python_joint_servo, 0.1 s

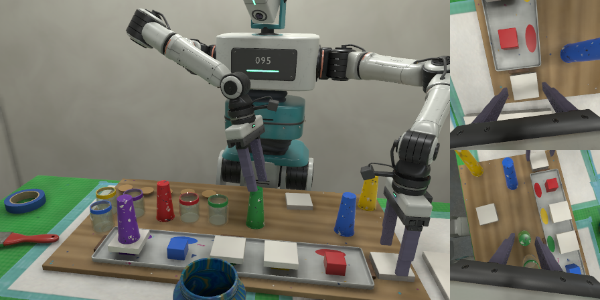R joints 113 13 -119 103 -72 49 5, 421 35 147, 6 25 -97, 97 -26 0, 55. L joints 93 50 -114 77 -83 70 -57, 526 366 57, 0 0 -100, -99 -13 0, 93. Torso joints 347. Base. Camera 1232 147 562, -90 -22 -37, -24 97 0
right.servo_j([1.976, 0.228, -2.078, 1.792, -1.257, 0.847, 0.085])
right.gripper.move(0.055)
left.servo_j([1.630, 0.877, -1.986, 1.348, -1.449, 1.221, -1.000])
left.gripper.move(0.093)
torso.move(0.347)
base.move(0.000, 0.000, 0.000)

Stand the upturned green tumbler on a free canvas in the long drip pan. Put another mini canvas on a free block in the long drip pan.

right.servo_j([1.943, 0.213, -2.106, 1.786, -1.298, 0.812, 0.104])
left.servo_j([1.598, 0.868, -1.988, 1.332, -1.457, 1.192, -1.002])
